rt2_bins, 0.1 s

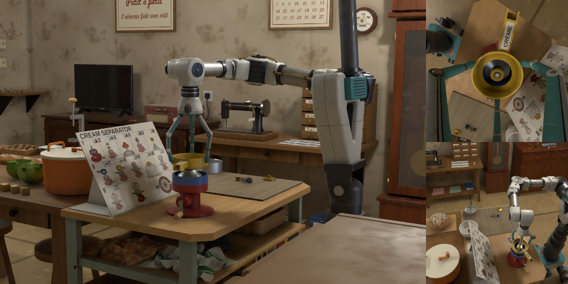R 485 162 186, 0 0 -100, 100 -1 0, 113, tips 0 -62 199, 56 32 200, -53 31 199. Base. Camera -628 1770 526, 53 -83 -14, -84 -54 1

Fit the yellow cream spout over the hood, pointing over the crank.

0 128 128 123 128 128 128 112 128 128 128 128 128 128 128 128 128 128 128 128
